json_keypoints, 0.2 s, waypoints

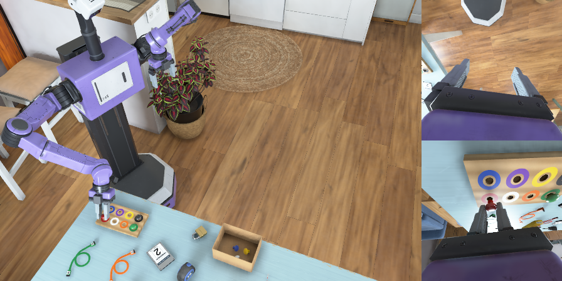R 508 -401 46, 28 -41 -87, 83 56 0, 23. L 326 151 344, 0 0 -100, 0 100 0, 94. Base. Camera 1441 -606 1375, -50 45 -74, 71 70 -5
{"right": {"points": [474.5, -351.1, 150.0, 490.0, -412.8, 46.0, 526.0, -388.7, 46.0]}, "left": {"points": [325.7, 151.0, 464.2, 325.7, 208.0, 344.2, 325.7, 94.0, 344.2]}, "base": [0.0, 0.0, 0.000]}

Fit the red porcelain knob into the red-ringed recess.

{"right": {"points": [473.6, -350.8, 145.8, 492.9, -410.0, 41.9, 521.4, -390.9, 41.9]}, "left": {"points": [325.4, 150.9, 464.3, 325.4, 207.9, 344.3, 325.4, 93.9, 344.3]}}
